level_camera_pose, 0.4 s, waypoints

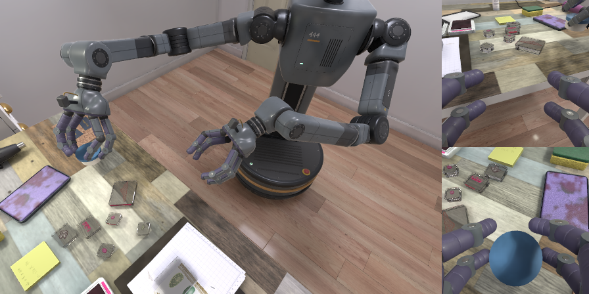R -374 520 405, -15 74 -65, -98 0 22, 38, tips 22 -31 174, 22 26 173, -22 41 175, -22 -42 175. L -35 546 389, -80 41 -43, -47 0 88, 78, tips 22 49 176, 22 -49 176, -22 -49 176, -22 49 176. Camera 609, 3 77 64, 100 -4 0
R406630351485574435402500522038t500500500i500500500m500500500r500500500 L491636347420541457453500588078t500500500i500500500m500500500r500500500

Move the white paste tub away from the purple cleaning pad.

R425630344504574433400500494037t500501500i500499500m500484497r500517497 L491637347419542458454500589079
